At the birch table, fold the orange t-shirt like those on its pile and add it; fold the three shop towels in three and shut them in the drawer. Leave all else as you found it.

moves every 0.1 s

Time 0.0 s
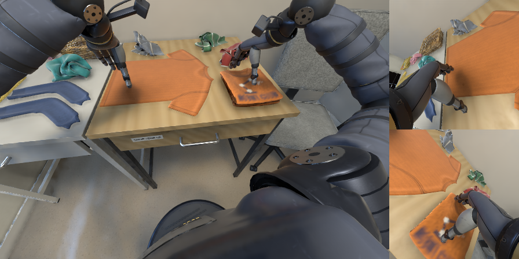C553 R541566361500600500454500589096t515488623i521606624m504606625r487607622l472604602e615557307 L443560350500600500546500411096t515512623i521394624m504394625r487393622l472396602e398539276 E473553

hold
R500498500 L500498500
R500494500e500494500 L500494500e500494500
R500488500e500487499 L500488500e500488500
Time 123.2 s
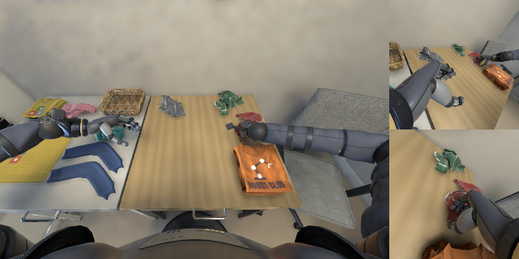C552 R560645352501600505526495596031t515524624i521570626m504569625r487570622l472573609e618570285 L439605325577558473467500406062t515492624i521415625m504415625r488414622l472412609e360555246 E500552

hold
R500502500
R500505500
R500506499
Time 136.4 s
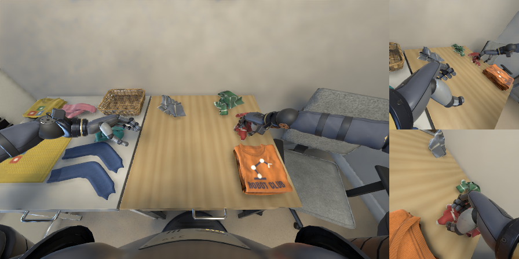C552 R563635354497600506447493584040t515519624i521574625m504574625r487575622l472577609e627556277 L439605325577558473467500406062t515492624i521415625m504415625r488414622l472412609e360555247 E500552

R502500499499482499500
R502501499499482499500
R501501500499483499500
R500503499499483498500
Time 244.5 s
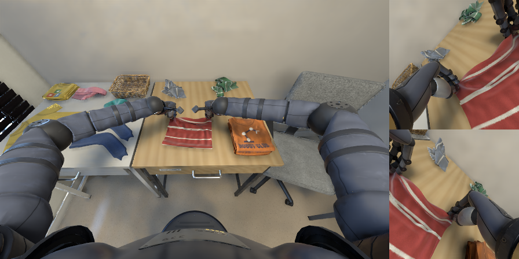C552 R517636379498599510486490599000t513542625i522550626m503552626r488547621l472549610e589567310 L469639379502600507478507403000t516458623i522446625m504447625r487451622l472449610e400576303 E500552

hold
hold
hold
R500498497 L500498498
R500495494500501500500 L499497496501501500500
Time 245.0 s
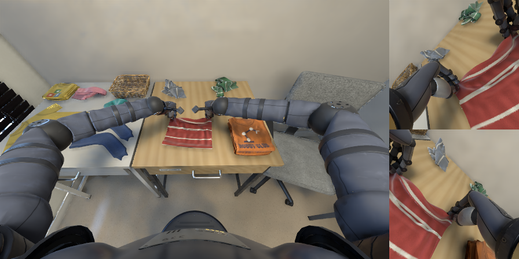C552 R517635378498600510486490599000t513542625i522550626m503552626r488547621l472549610e589567310 L469638378502600507477507403000t515458623i522446625m504447625r487452622l472449610e400576303 E500552

R500494489501502500500 L499496493502501500500
R499494485501502500500 L499496490
R499494484501502500500 L498497490501500500500
R499495484 L499498490501500500500
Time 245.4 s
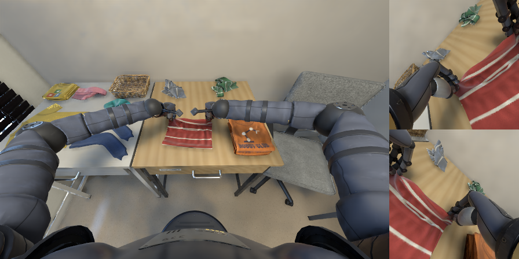C552 R517632372498599512489488599000t513542625i522550626m503552626r488547621l472549610e591566309 L468637375502600509477509403000t515458623i522446625m504447625r487452622l472449610e397576301 E500552

R499496484500502500500 L499498490
R499497484 L499498489e493497496
R499498483501501500500 L499499489501500500500e494498496
R499500482 L499500490e494501495
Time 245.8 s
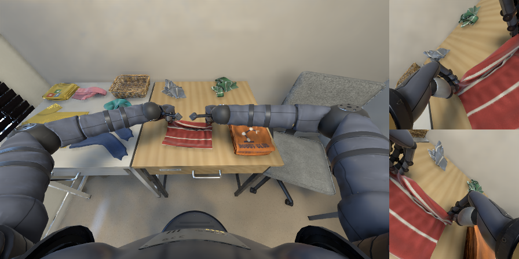C552 R517631364498599513492487599000t513542625i522550626m503552626r488547621l472549610e594567307 L468636370502599510477510403000t515458623i522446625m504447625r487452622l472449610e394576299 E500552

R499502483501501500500 L499502489501500499500e494503494
R499503484501501500500 L499502490502500499500e494502494
R499504484501501500500 L499502490
R499505483501501500500e501502499 L499503490501500500500
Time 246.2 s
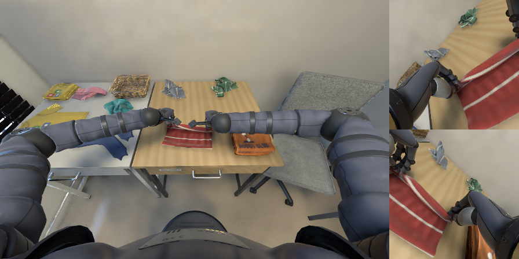C552 R516633357498599514493486599000t513542625i522550626m503552626r488547621l472549610e595569306 L468637366503599512477513404000t515458623i522446625m504447625r487452622l472449610e392577296 E500552

R499506483501500500500 L499504490
R499506485501500500500 L499504491
R500509486501500500500 L499504492
R499511487 L500506492
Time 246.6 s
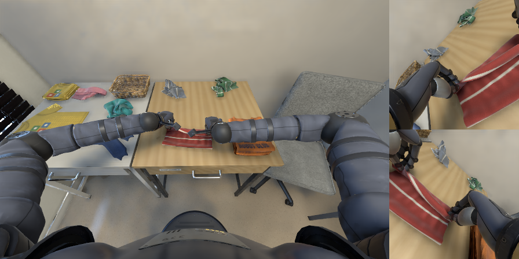C552 R516637350498599516493484598000t513542625i522550626m503552626r488547621l472549610e596571305 L467639362503599513477513404000t515458623i522446625m504447625r487452622l472449610e390578294 E500552

R499513488 L500507493
R499512489501500500500 L500507494
R499510492 L500505495
R500507495 L500504496
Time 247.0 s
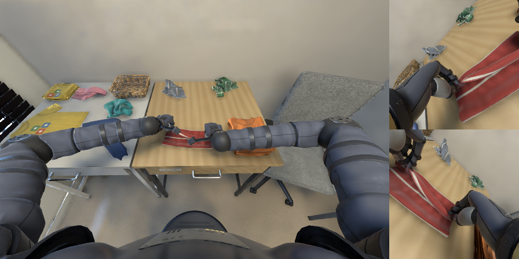C552 R515641346498599517493483598000t513542625i522550626m503552626r488547621l472549610e596575304 L467642359503599513477513404000t515458623i522446625m504447625r487452622l472449610e389580293 E500552

R500504497
hold
R500500500
L500500500
L500500500501500500500
L500500499t501494497i499504498m500498499r500494501l499495500
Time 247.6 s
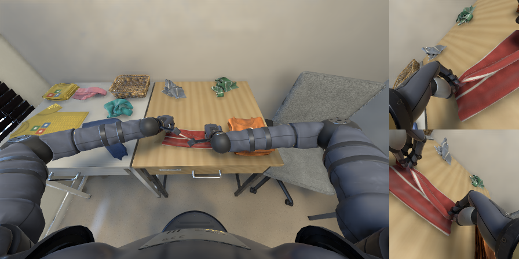C552 R515642346498599517493483598000t513542625i522550626m503552626r488547621l472549610e595576304 L467642359503599513477513404000t515458623i522446625m504447625r487452622l472449610e389581293 E500552

L499500497t500508501i499493500m500490501r500490500l499488501
L499499495499500500500t500517501i499485500m500487500r500481500l500482500
L498499494498499500500t500519502i499484500m500486501r500484500
L498497495498499500500t500512501i500490500r500489500l501493499
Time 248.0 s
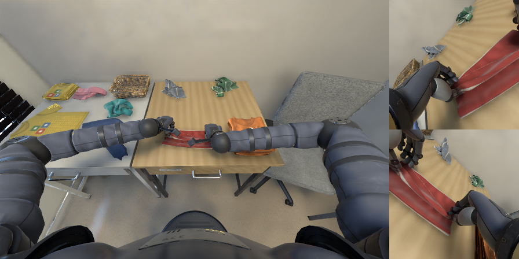C552 R515642346498599517493483598000t513542625i522550626m503552626r488547621l472549610e596576304 L467642357503599512477512403023t515472624i521433625m504434625r487435622l472433610e388580292 E500552

L499496496498500500500i500497500r500495500l501495499
L500494499498500501500t500501500
L501493500
L501493501499500500500
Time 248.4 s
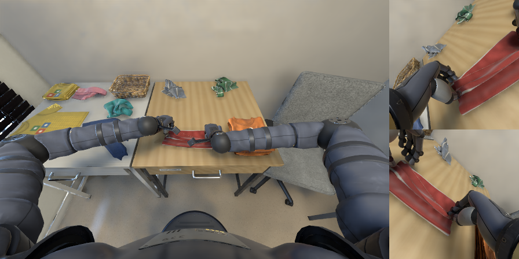C552 R515642346498599517493483598000t513542625i522550626m503552626r488547621l472549610e596576304 L467640356502600510477510403032t515477625i521430625m504430625r487430622l473428609e388579292 E500552

L500493502499500500500
L500493502499500500500
L500493502499500500500
L500495501
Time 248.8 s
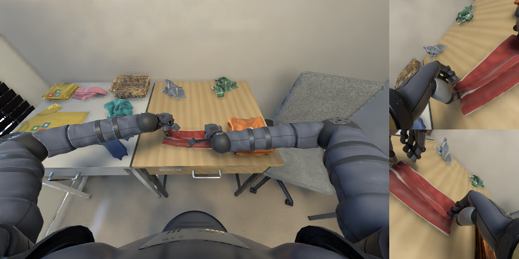C552 R515642346498599517493483598000t513542625i522550626m503552626r488547621l472549610e596576304 L467637357502600508477508403032t515477625i521430625m504430625r487430622l473428609e388577293 E500552

L500496501
hold
hold
hold
Rt507535481i497480490m501489494r499502500l500501500 Lt500494500i500505500m500505500r500506500l500505500
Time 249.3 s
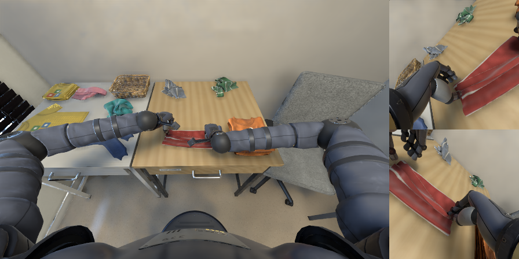C552 R515642346498599517493483598000t512542625i522550625m503552626r488547621l472549610e596576304 L467636357502600508478508403031t515476625i521430625m504430625r487430622l473428609e388577293 E500552

Rt505518492i499494497m501497497r499507501l498507501
Rt503498499i499507500m501507499r499514501l499510500 Lt500494500i500505500m500505500r500506500l500505500
Rt503490500i499512501m501509499r500509500l500511500 Lt500495500i500505500m500505500r500505499l500505500
Rt503488500i499513500m501509499r501508499 Lt500499500i500501500m500501500
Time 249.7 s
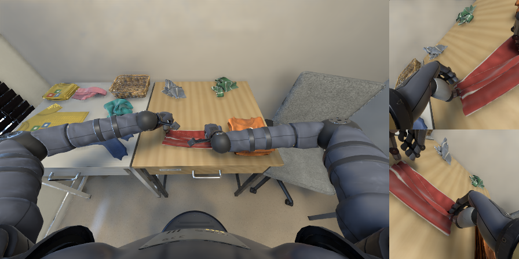C552 R515642346498599517493483598007t515537624i521558626m503559625r487558622l472560610e596576304 L467636357502600508478508403017t515469625i521437625m504437626r487438622l472435609e388577293 E500552

Ri500508499m501505500l501506500 Lt500493498i500504499m500503499l500503500
Rt500497500i500502499m500501500r500503500 Lt500497499i500502499
Ri500499500m500499501 Lt500492498i500505499m500503499
Lt501488496i500506498m500504499
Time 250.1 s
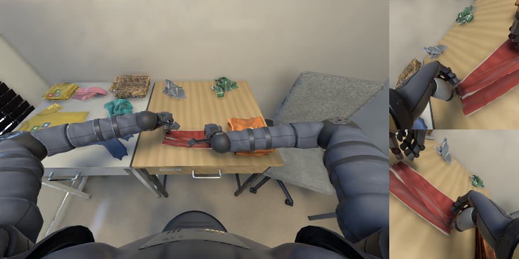C552 R515642346498599517493483598016t515532624i521563625m504562625r487562621l472564610e595576304 L467636357502600508478508403008t516463623i521441624m504439624r487439621l472437609e388577293 E500552

Ri500499500 Lt501487496i500507498
Ri500499500 Lt500505502i500497501m500499501
Lt499511504
R500500499 L502500501499500500500i500496502
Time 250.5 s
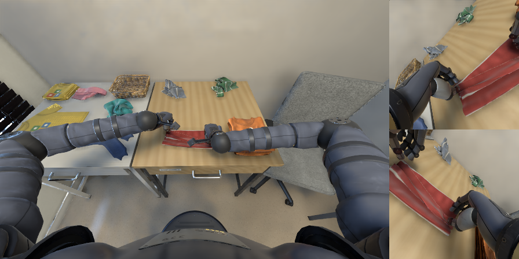C552 R515642346498599517493483598015t515532624i521562625m504562626r487562621l472564610e596576304 L467636357502600508478508403009t515464624i521440625m504439625r487439621l472437609e388577293 E500552

R500500498 L503500502
R500500498499499499500 L505500504499500501500e505496507
R500499498498497499500 L507501505498500501500
R500496499497497500500e502490502 L507502505497500500500
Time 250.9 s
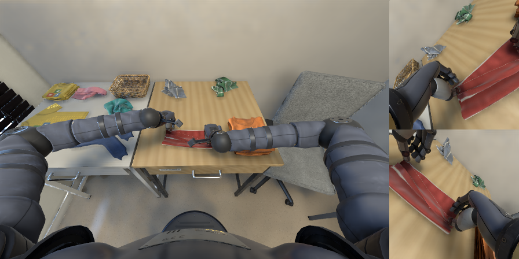C552 R515641345499599515490485598015t515532624i521562625m504562626r487562621l473564610e596575304 L469636359501600505478505403012t515466625i521439626m504439625r487439621l472437609e391576296 E500552

R500494501496498501500e503488502 L506502505
R500493503496498501500e503493500 L505501504499500499500
R500491504497498501500e504492500 L504501503499500498500
R500492505497498501500 L503501503
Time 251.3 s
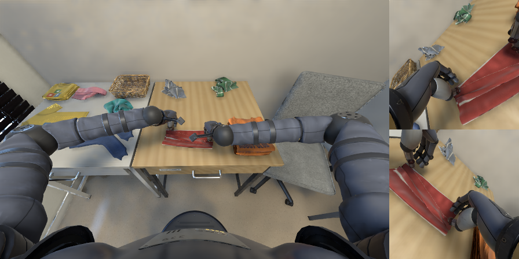C552 R515638346497599510487490599015t515532624i521562625m504562626r487562621l472564610e597571304 L471637361503600503478504403012t515467625i521439626m504439625r487439621l472437609e393576298 E500552

R499495507496498501500 L504503502499500499500
R499498508496499501500 L504504502
R499501508497499500500 L503505502499500500500
R499504508497499500500 L502505502499500500500
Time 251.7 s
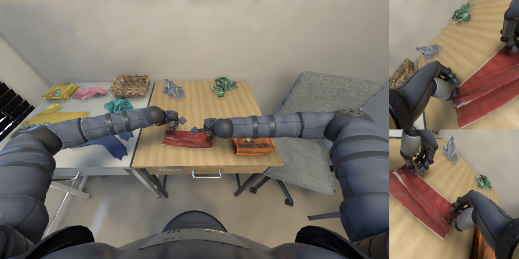C552 R515638349496600504485496599015t515532624i521562625m504562626r487562621l472564610e597569305 L473639361504600501478502403012t515467625i521439626m504439625r487439621l472437609e395577299 E500552

R499506508 L502505501
R499506507499499500500 L502504500
R500505505499500499500 L501503500499500500500
R500503502
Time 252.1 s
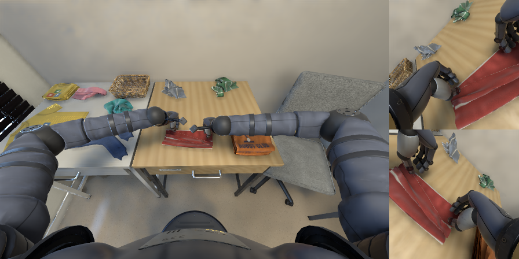C552 R515640352497600502485498599015t515532624i521562625m504562626r487562621l472564610e595569306 L473641362504600500478501403012t515467625i521439626m504439625r487439621l472437609e396578299 E500552

R500502501500500500500
L500500500
hold
hold
R499502499499500500500 L500502500
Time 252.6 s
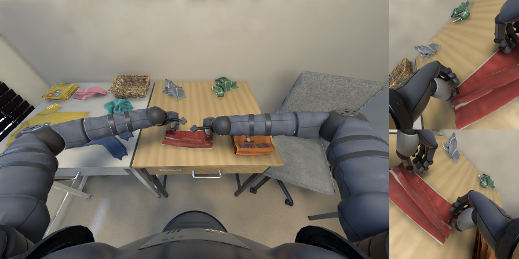C552 R515641352497600502485498599015t515532624i521562625m504562626r487562621l472564610e595570306 L473641362504600500478501403012t515467625i521439626m504439625r487439621l472437609e396578299 E500552

R499506500498500500500 L501507500499501500500
R500508501497499500500 L501510499498501501500
R501509501497499499500 L500510499497500501500
R500510500497500499500 L500510500497500501500
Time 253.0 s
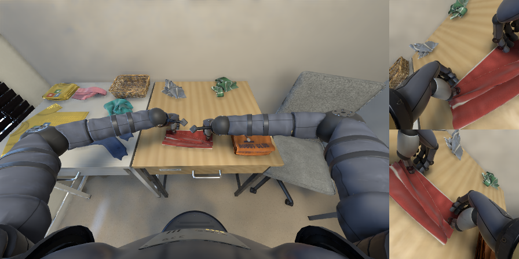C552 R514645352497600497484502599015t515532624i521562625m504562626r487562621l472564610e594571306 L473645362503600497477497403012t515467625i521439626m504439625r487439621l472437609e397579300 E500552

R500509500497500500500 L500510500497500500500
R500504500497500500500 L500508500498500500500
R500500500 L500505500
R500499501 L500502499
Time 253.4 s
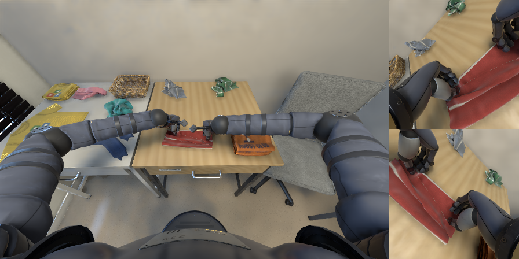C552 R514646352497600494484506599015t515532624i521562625m504562626r487562621l472564610e593571306 L474648362502600494477495403012t515467625i521439626m504439625r487439621l472437609e398580300 E500552

hold
R500500500
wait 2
R500501499t500491500i500509500m500509500r500509500l500508500 L500501499t500508500i500492499m500493500r500492500l500492500
R500501498t500483500i500517500m500514499r500517500l500513500 L499501498t500516500i500481499m500486500r501489500l501487501
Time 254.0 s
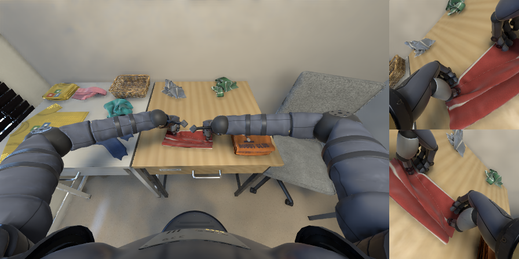C552 R514647352497600494484506599024t515527624i521566625m504566626r487567622l472569610e593572306 L473648361502600494477495403020t515470625i521435625m504435625r487435621l472432609e398580300 E500552

R500500497t500476500i500524500m500519500r500524500l498523500 L499501497t500523500i500475499m500477500r501483501l499478501
R501500496t500478500i500522500m500522500r500518501l499521498 L500501496t500526500i500475500m500474500r500479501l499477498
R501500497m500517500r500514500l501514497 L500501496t500527499i500476500m500478501r500472500l500478495
R501501497 L499502497t500520499i500483500m500480500r500478500l501485494
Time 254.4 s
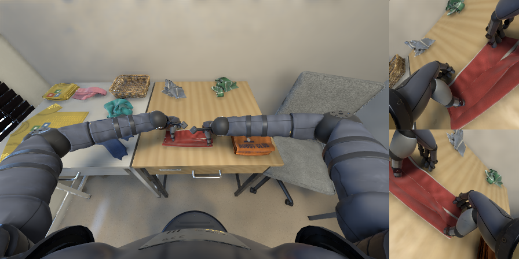C552 R515647351497600494484505599072t515503624i521591626m504590625r487590622l473591609e594572306 L473648360503600495477495403083t515502625i521402625m504408626r488406622l472404606e397581299 E500552

R500501497 L499503497t500512499m501481499r500485499l500490496
R500501497 L499503497m501483498l500496498
R500501497l499502499 L498502497m501488498l500498499
R501501497 L498501497
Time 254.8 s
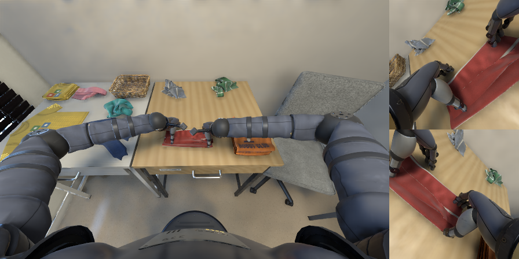C552 R515647349497600494484506599075t515502624i521592625m504592625r487592622l473591608e594572306 L473649358502600495477496403096t515510624i521397625m505390624r488396622l472398604e397581298 E500552

R501501497 L499501497m500498500
R500501497 L499501497m499501501
R500501497 L499501497m499503501
R500501497 L499502496m499506501
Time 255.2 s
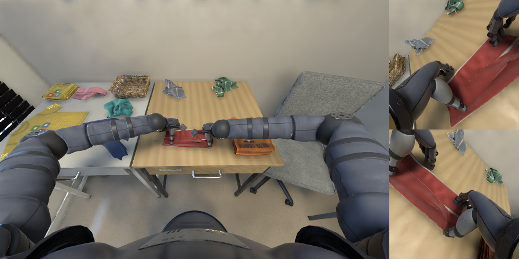C552 R515647348497600494484506599075t515502624i521592625m504592625r487592622l473590609e595573305 L472649357502600495477496403096t515510624i521397625m504388624r488396622l472397603e396581298 E500552

R500500497 L500502496m499507502
R500500497 L500501496m500509502
R501501497 L499501496m500509502
R501502497 L499502496m500509501
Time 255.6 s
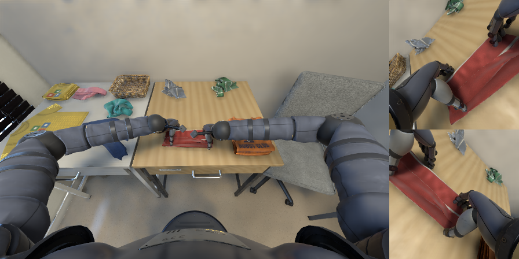C552 R515648347497600494484505599075t515502624i521592625m504592625r487592622l473590609e595573305 L472648356502600495477496403096t515510624i521397625m504393625r488396622l472397603e395581297 E500552

R500502496 L499502496m500508501
R500502496m500499500 L499502495
R500501497 L499502495m500506501
R501501497 L499502496
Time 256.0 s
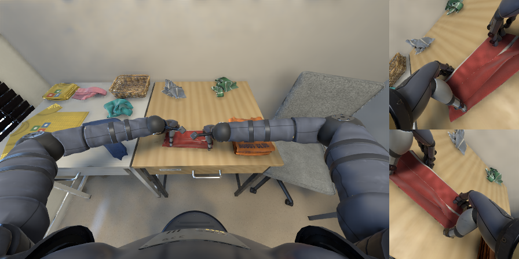C552 R515648345497600494484505599075t515502624i521592625m504593625r487592622l473590609e596573305 L472648354502600495477496403096t515510624i521397625m504397625r488396622l472397603e394582297 E500552

R501501497m500498501 L499502496
L499502496m501503501
Rm500497501 L499502496
L499502496
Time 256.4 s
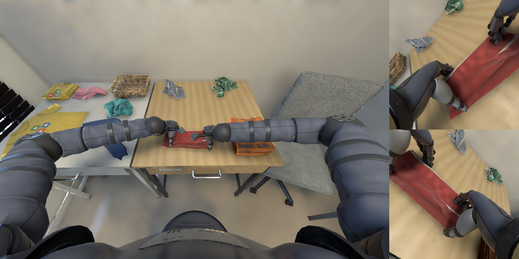C552 R515648345497600494484505599075t515502624i521592625m504593626r487592622l473590609e596574304 L471648353503600495477496403096t515510624i521397625m504397625r488396622l472397603e393582296 E500552

Rm500497500 L499502496m500503501
L500502496
L499502495
L499502495m500503501
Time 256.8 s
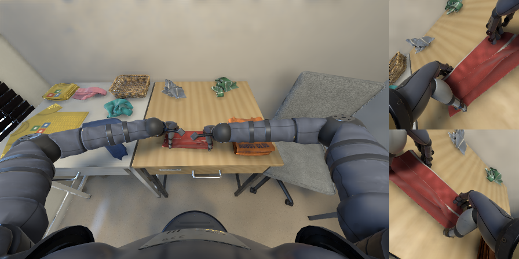C552 R515648345497600494484505599075t515502624i521592625m504591625r487592622l473590609e596574304 L471648351502600495477496403096t515510624i521397625m504396625r488396622l472397603e393582295 E500552

hold
hold
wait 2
R500496500500500500500 L500497499499499500500
R500491500 L500491499
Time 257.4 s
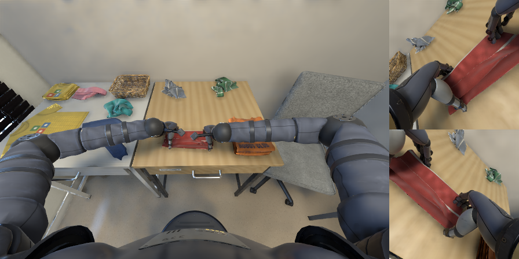C552 R515647344497600494484505599074t515502624i521592625m504590625r487592622l473590609e596573304 L471647350502600495478496403096t515510624i521397625m504399626r488396622l472397603e392582295 E500552

R500488501501501501500m500501500 L500486500500499500500m500501500
R500488500 L500487500500498500500m500498499
R500493500 L501492500m500497499
L500497500
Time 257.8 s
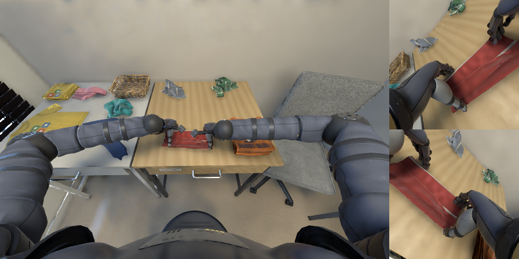C552 R516643345497600495485504599075t515502624i521592625m504591625r487592622l473590609e597572304 L471643351503600495479496402096t515510624i521397625m504397625r488396622l472397603e392580295 E500552

hold
hold
R499499500t500505500i500496500m500496500r500496500l499497500 L501500501t500494501i500506501m500504500r500504500l500503502
R499499501t500513500i500488500m500488500r500488500l499489500 Lt500486501i500514501m500512500r500512500l500509504
R499500503501500500500t500513500m500488500 L501499502m500512500r500512500l500509504
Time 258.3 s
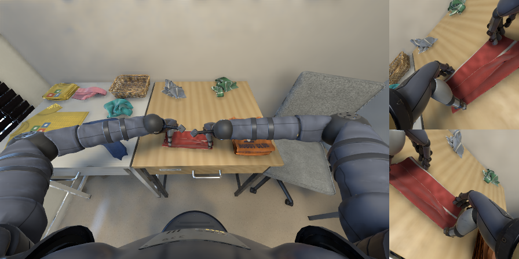C552 R515643345497600495485504599065t515507624i521587626m504587625r487587622l473585611e597572304 L471643351503600495479496402086t515503625i521404626m504401625r488401622l472401605e392580296 E500552

R499500504t500512500i500489500m500488500r500488500l500493499 L501499502t500490499i500509499m500512500r500512500l500507503
R499500503501499500500t500510500i500488500m500488500r500488500l500492499 L501499502501499500500t500491499i500509499m500512500r500512500l501509503
R499499503t500509500i500489500m500495500r500490500l500495500 L501500502t500489500i500510500m500512500r500512500l501516502
R499499503t500502500i500494500m500495500l500495500 L502500502t500488500i500512500m500512500r500512500l500515501
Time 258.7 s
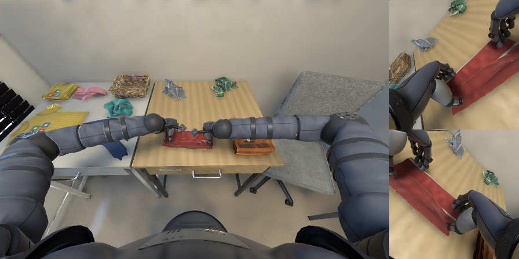C552 R515643346497600497484503599035t515521624i521571626m504572625r487572622l473573609e596572305 L472643352503600496480496402057t515490624i521418625m504418625r488418622l473415610e393580296 E500552

R499500504t500503500i500498500m500497500 L502499503501500500500t500489500i500512500m500512500r500512500l500510500
R499500504501500500500i500498500m500498500 L501499503501499500500t500491500i500511500m500511500r500510500l500508500
R499499503t501510498i500494499m500497499 L501500502t500492500i500505500m500505500r500505500l500504500
R499499503t500502500i500498500m500499500 L502500502501499500500t500498500i500503500m500503500r500503500l500504500
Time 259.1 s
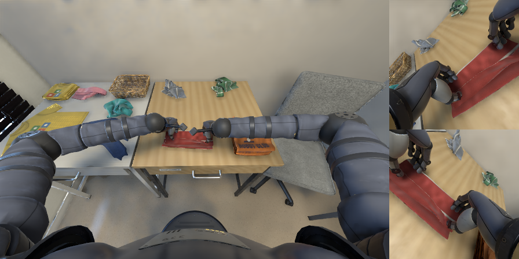C552 R514642348497600497484502599028t515525624i521567625m504569625r487570622l473572609e596572305 L472643353503600496481497402032t515477624i521431625m504431625r488430622l473428610e394580296 E500552

R499500504501500500500i500502500 L502500502t500497500
R499500504501499500500 L501500502t500497499i500504499m500503499
R499500503501499500500 L501500503501499499500t500498500i500501500m500501500
R499500503t500499500 L501499503
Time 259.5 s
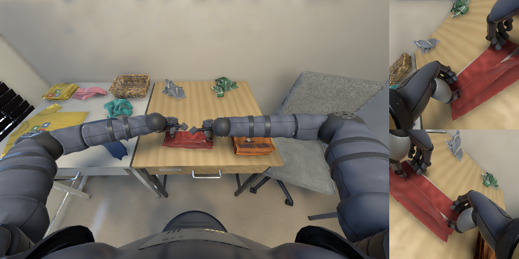C552 R514642350497600499483501599028t515526624i521569625m504569625r487570622l473572609e595572305 L473642354503600498482499402026t515474624i521434625m504433625r488432622l472429610e394581297 E500552

R499500503501500500500 L501500502501499500500
R499500502501499500500 L501500501502499500500
R499500501501499500500
R500502500501500500500 L500502500
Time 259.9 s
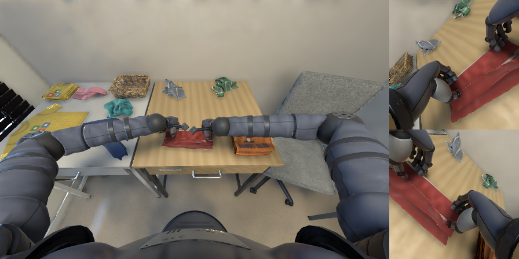C552 R513642351497600500482499598029t515525624i521569625m504569625r487570622l473572609e595572305 L474642355504600500483501401027t515474624i521433625m504432625r488432622l472429610e395581297 E500552

R500503499 L500503500
R500504499 L500504500
R500504500 L500504500
R500503500 L500503500
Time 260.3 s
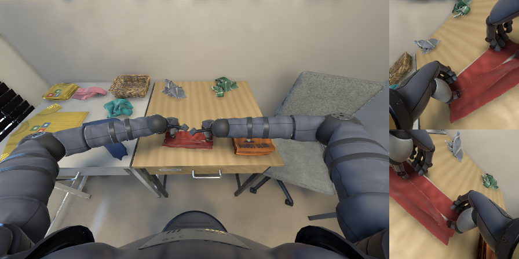C552 R513644351497600500483499598029t515525624i521569625m504569625r487570622l473572609e594573305 L473644355504600500483500401027t515474624i521433625m504432625r488432622l472429610e395582297 E500552

R500502500e499498501 L500502500
hold
hold
hold
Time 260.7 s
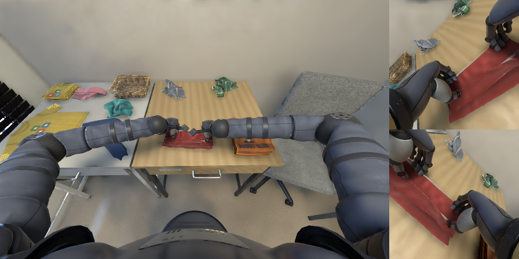C552 R513645351497600501482499598029t515525624i521569625m504569625r487570622l473572609e594573305 L473645355504600500483501401027t515474624i521433625m504432625r488432622l472429610e395583297 E500552

R500502500 L500502500
R500506500 L500506501
R500510500 L500509501
R500510500 L500510501
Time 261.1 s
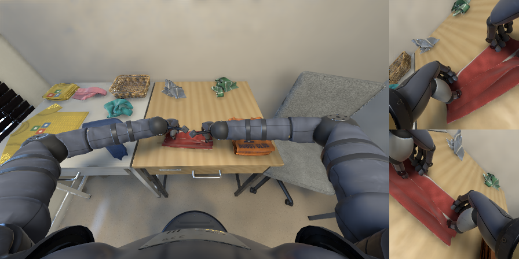C552 R513648351497600500483499598029t515525624i521569625m504569625r487570622l473572609e594574305 L473648355503600500483500401027t515474624i521433625m504432625r488432622l472429610e395584296 E500552

R500508500 L501509501
R500505500 L500506501
hold
L500505500i500498500
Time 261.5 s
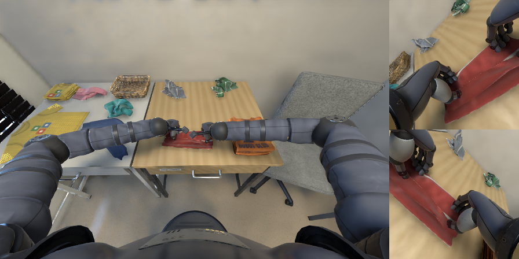C552 R513649352497600501483499598029t514525624i521569625m504569625r487570622l473572609e593575306 L474649356504600501483501401027t515475624i521433625m504433625r488432622l472429610e396585297 E500552

Rm500501500 Lm499499500
hold
L500504500t501499500i500498501
R501503501 Lm500499501
hold
Rt501500501
Li501497500
R500503500t501490501i500509500m499511500r500509500l500509500 L499504500t501508500i501488500m501489500r500492500l500492500
